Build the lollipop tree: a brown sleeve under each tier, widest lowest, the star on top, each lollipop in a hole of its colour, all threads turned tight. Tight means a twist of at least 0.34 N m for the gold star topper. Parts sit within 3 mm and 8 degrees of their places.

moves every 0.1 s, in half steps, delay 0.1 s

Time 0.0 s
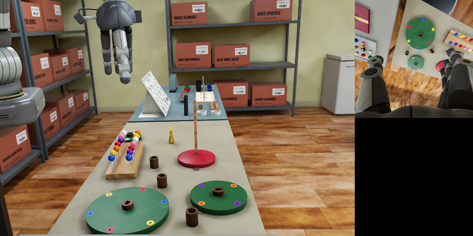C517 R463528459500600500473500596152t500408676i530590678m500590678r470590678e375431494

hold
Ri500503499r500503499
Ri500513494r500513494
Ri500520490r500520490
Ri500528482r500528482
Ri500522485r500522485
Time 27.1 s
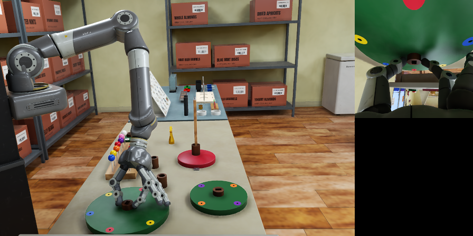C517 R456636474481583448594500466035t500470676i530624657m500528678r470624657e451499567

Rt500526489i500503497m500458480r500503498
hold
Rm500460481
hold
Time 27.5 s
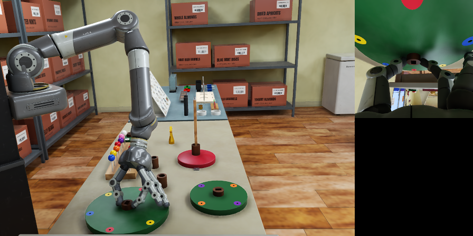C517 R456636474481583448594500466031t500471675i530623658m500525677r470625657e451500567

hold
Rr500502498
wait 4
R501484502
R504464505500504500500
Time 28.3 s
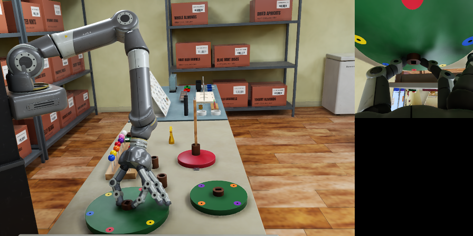C517 R456635474481583448594500466031t500471675i530626655m500525677r470625657e451500567

R511434514500520500500
R520408525500540500500
R530398535500554500500e478452504
R532400541498562501500e487442470
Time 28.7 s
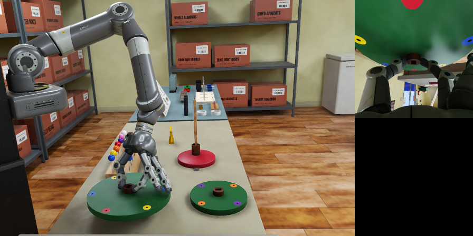C517 R459620478471584453585500447031t500471675i530626655m500525677r470625657e447492571

R536400543498566501500e492438443
R540398545498568501500e493448442
R543400553501570502500
R545402559501572502500
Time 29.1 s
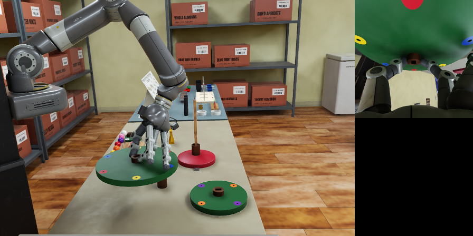C517 R466598489452583472549499413031t500471675i530626655m500525677r470625657e444479562

R547408565500572503500
R548412569501572502500
R551416572501574502500
R550422575501574502500
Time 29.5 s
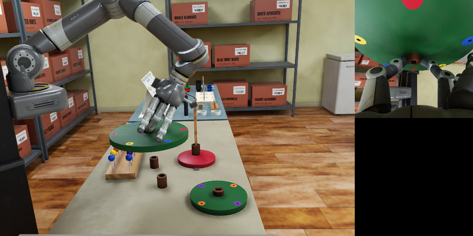C517 R477579504445583501496499400031t500471675i530626655m500525677r470625657e444476556

R554430580500572500500
R555436584502572499500
R554442590503572500500
R555448591503572500500
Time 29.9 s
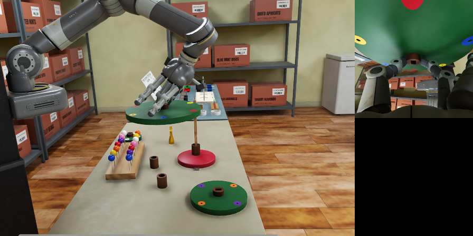C517 R488564522454584530444499417031t500471675i530626655m500525677r470625657e444474554

R559458596503572500500
R559466599503572500500
R558474602502574499500
R558482602502572499500e478538603
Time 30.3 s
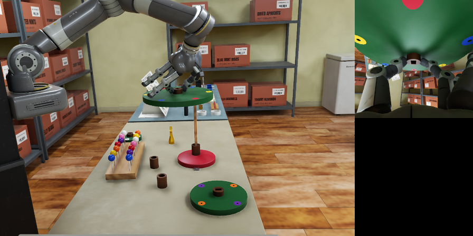C517 R502556544477583550409499459031t500471675i530626655m500525677r470625657e441474563

R554490600502568499500e478556608
R551500592502562499500e474566604
R539500571502542499500e481556573
R527500545502518499500e490534536
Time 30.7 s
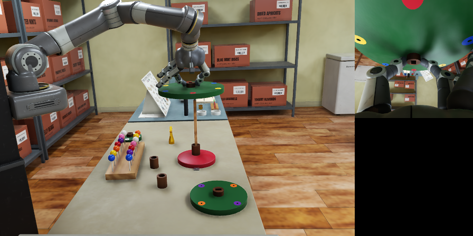C517 R514556565503583555400499506031t500471675i530626655m500525678r470625657e436486586

R514498522e497514512
R505498506e500504503
Re500498500
hold
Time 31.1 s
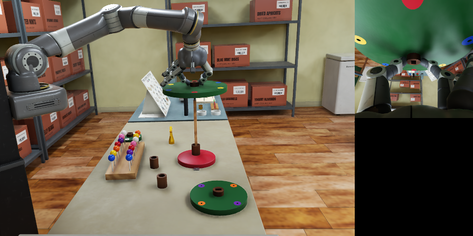C517 R517556569505583555401500510031t500471675i530626655m500525678r470625657e435491591

hold
hold
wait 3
R500508500
R500520500498502501500
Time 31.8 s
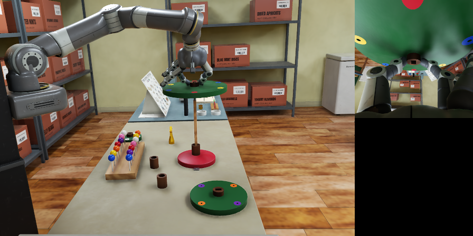C517 R517556569506583556401500510031t500471675i530626655m500525678r470625657e435491591

R499528498
R497528500
R497526500
R500524500
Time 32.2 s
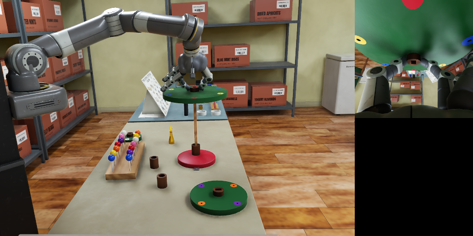C517 R517562569505583555401499511031t500471675i530626655m500525678r470625657e436495592

R499524498
R499528498
R499544498
R499564498
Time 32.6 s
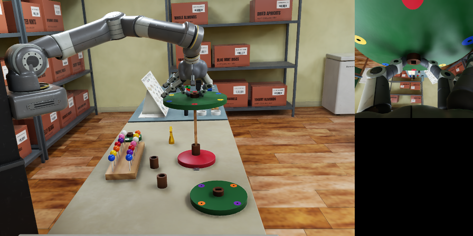C517 R517569569505583555401499511031t500471675i530626655m500525678r470625657e437499593

R500580500
R499588498
R499588498e508570507
R499588498e506572505
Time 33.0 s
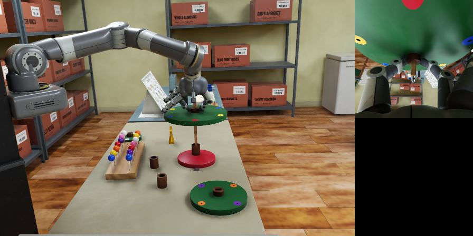C517 R517587569505583555401499511031t500471675i530626655m500525678r470625657e439510594

R499588498
R499584498
R499572498
R499554498
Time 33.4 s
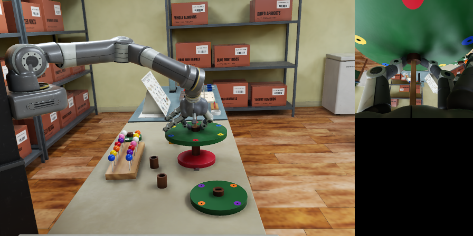C517 R517607569505583555401499511031t500471675i530626655m500525678r470625657e441525593

R499532498
R499516498
hold
R497498500
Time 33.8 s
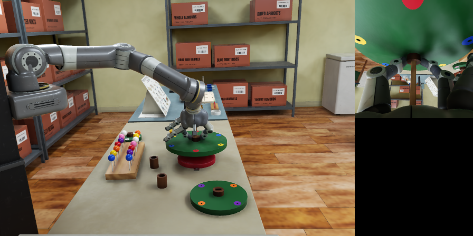C517 R517617569505583555401499511031t500471675i530626655m500525677r470625657e441530593

hold
hold
R500502500t500513496m500478493r500501499
R500502500498500501500t500501500m500499500r500501500
Rt500498500m500501500
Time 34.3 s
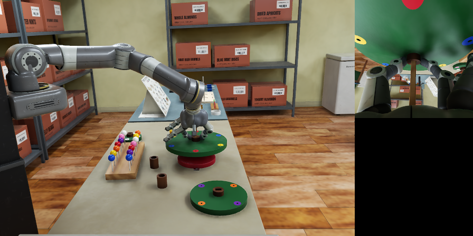C517 R517617569506583555401499511031t500471675i530626655m500525678r470625657e441530593

R500502500500500500500t500497500m500502500
Rt500496500m500503500r500501499
R499502498t500492500m500509500
R493498488t500487500i500499501m500512500r500501499e502504499
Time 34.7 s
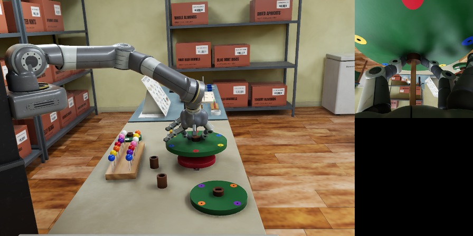C517 R517617569506583555401499511037t500468675i530626655m500528678r470624658e441530593

R487496470t500486501
R472490444500494500500t500490501m500505500
R456486420500486500500t500497500i500499501
R445488406501476502500t500502500e536458442
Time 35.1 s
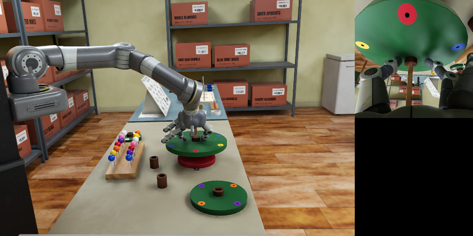C517 R513616562505584555400500509060t500456676i530625656m500539678r470623659e443528591

R439492398501466502500r500502498e542462427
R436498395501462502500t500503500
R435502396501462502500
R436508398500462500500r500503497
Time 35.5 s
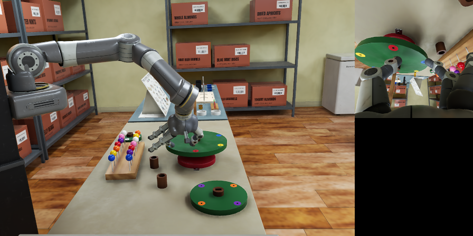C517 R500614540493583555401500487059t500457676i530625657m500539678r470623659e451519576

R437520402500464500500
R444538414498466501500e521518438
R453550430498468501500e516532449
R472548461500476503500e510532467
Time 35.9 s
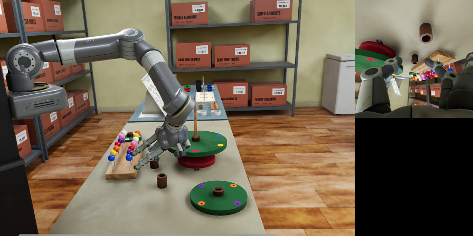C517 R486619519479583552408501461058t500458676i530625657m500539678r470623659e457517560

R491536485498486501500e505526486
R498520497e502520499
hold
hold
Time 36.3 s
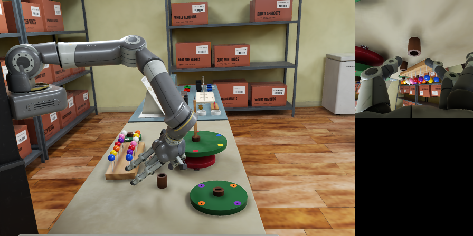C517 R482627513472583549414500450058t500458676i530625657m500539678r470623659e458523555

hold
R500500500500500500500
hold
hold
R498506501t500505500m500495500r500502498
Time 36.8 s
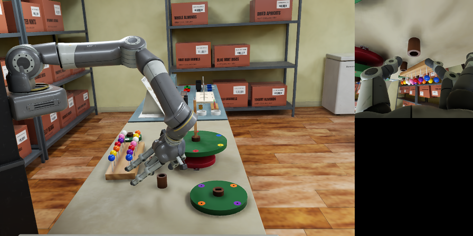C517 R482627513472583548414500450058t500458676i530625657m500539678r470623659e458523555

R500516503
R501530502t500505500m500495500
R500538500t500505500m500495500
R500532500t500505500m500495500
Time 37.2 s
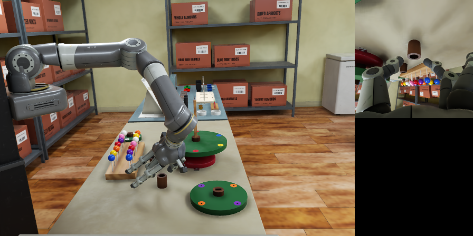C517 R482631513471583548414500450050t500462676i530625657m500535678r470622660e458526555

R500520500499500498500t500505500m500495500
R500510500t500505500m500495500
Rt500505500m500495500
Rt500505500m500495500
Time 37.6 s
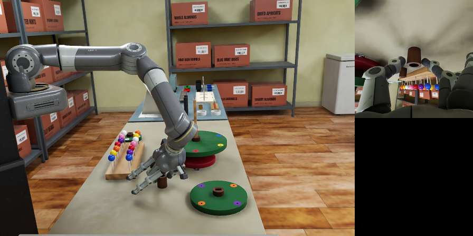C517 R482636514472583548414500449039t500467676i530625657m500530678r470622660e458530554

Rt500505500m500495500
Rt500503499i500499501m500495498
Rt500508497i500495504m500487495r500499500
Rt500513496i500493506m500479492r500496503
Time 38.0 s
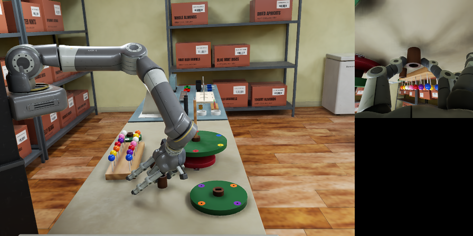C517 R482636513472583548414500450034t500470676i530625657m500527679r470622660e458530554

Rt500514495i500492506m500478492r500493506
R500498500t500514496i500492506r500494504
R502486503i500492506r500495503
R505470509i500492505r500496503
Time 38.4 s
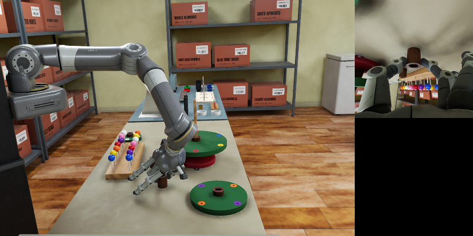C517 R482636513472583548414500450031t500471675i530616663m500526677r470613667e458529555

R513446520i500492505r500492505
R523426533i500492505m500478492
R526410543i500492504r500497502e489442534
R530402548i500492504r500497501
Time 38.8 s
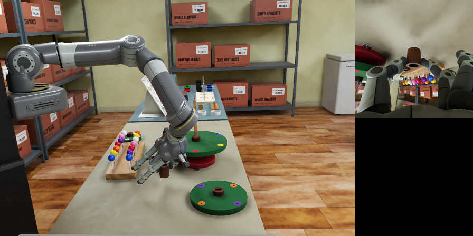C517 R485625518472583548413500450031t500472675i530607669m500526677r470605672e458521558

R533402553i500493504
R534402554
R536402556i500496503r500496502
R536406556i500496502r500495503
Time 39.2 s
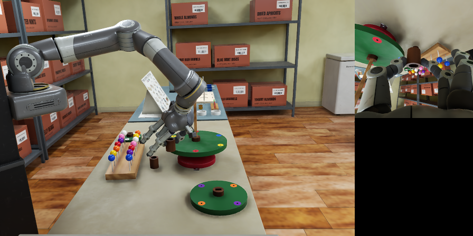C517 R492603529472584548414500450031t500472675i530599674m500526677r470602673e453506566

R538408559
R539408561e481458515
R541410562
R540414565
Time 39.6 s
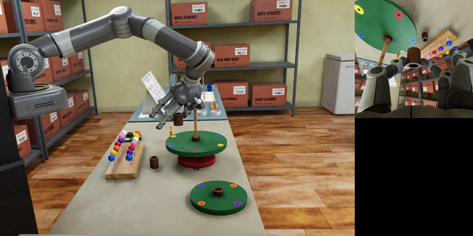C517 R500581542472583548414500450031t500472675i530595676m500526677r470597676e448494571

R543418568
R547422570
R545438571
R541456567
